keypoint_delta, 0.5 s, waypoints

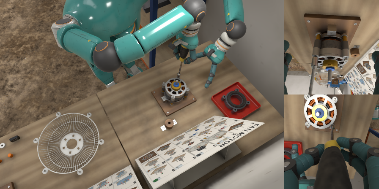R 147 682 529, 1 100 0, -60 0 80, 15, tips 0 -17 145, 12 15 146, -12 16 146. L 227 797 531, -50 82 -28, 49 -1 -87, 126, tips 0 75 146, 12 -74 147, -12 -74 147. Base. Camera 930, -2 88 47, 100 3 0

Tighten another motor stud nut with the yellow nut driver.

R500499497469501510531501489t500520491i500484493m500486494 L500499500t500501500i500501500m500501500 B500500500
